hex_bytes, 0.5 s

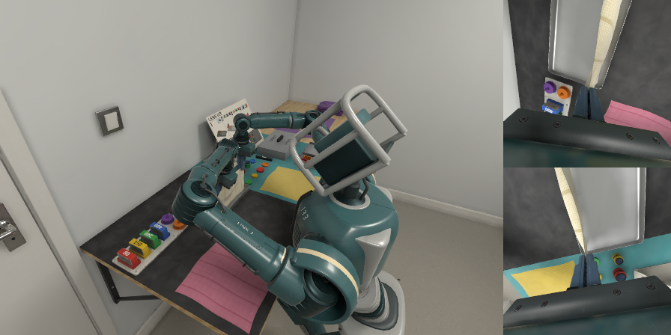R -33 576 964, -1 100 0, -89 -1 46, 3. L -124 578 772, -26 96 13, 85 29 -44, 2. Base. Camera 716, 1 51 86, 100 -2 0

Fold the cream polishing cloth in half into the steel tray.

7F1ADFA8B800800800F39818602B2480E80881BFEC800800800
